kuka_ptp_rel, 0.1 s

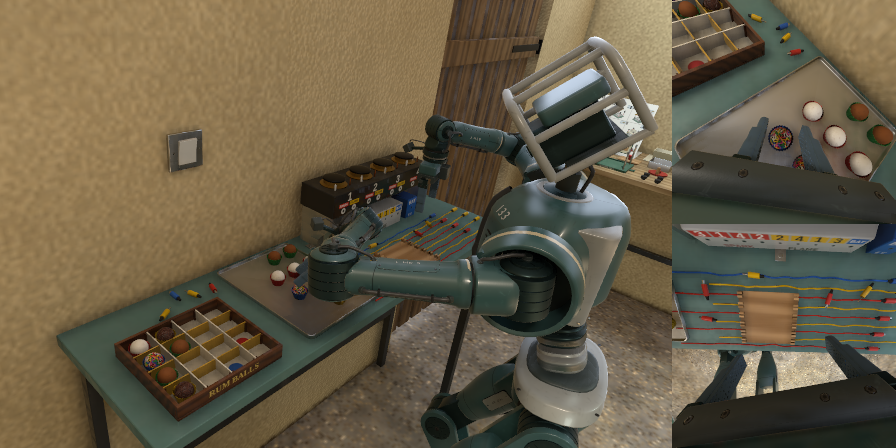R joints 96 72 -80 123 -80 103 -128, 357 -302 177, 0 -1 -100, 0 -100 1, 110. L joints 84 21 -97 102 42 -96 -71, 530 87 69, 60 28 -74, 44 -90 1, 44. Torso joints 378. Base. Camera 51 992 731, 36 -82 -45, -89 -45 10

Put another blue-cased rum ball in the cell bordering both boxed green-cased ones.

L: PTP_REL {A1 -0.09, A2 -0.06, A3 -0.07, A4 0.03, A5 -0.09, A6 -0.01, A7 0.13}
